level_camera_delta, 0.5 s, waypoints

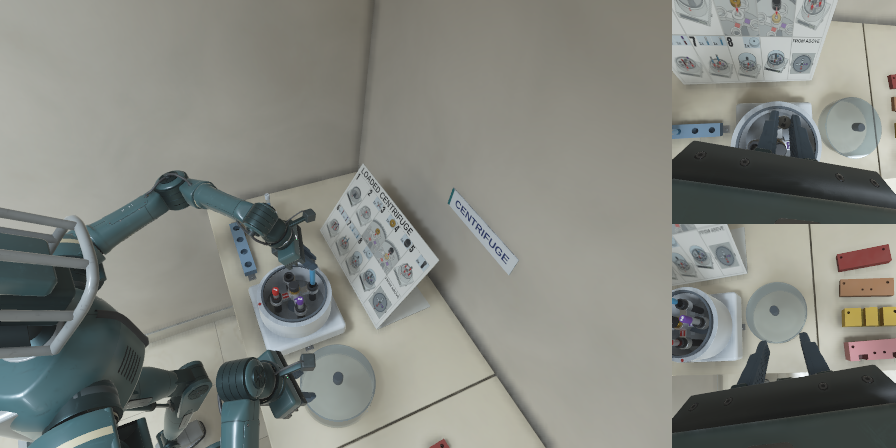R -40 800 275, 43 87 26, 52 0 -86, 43. L -36 808 590, 52 85 8, 16 0 -99, 16. Base. Camera 1050, 2 75 67, 100 -3 0

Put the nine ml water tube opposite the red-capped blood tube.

R500500500 L500513499500500500484 B500500500
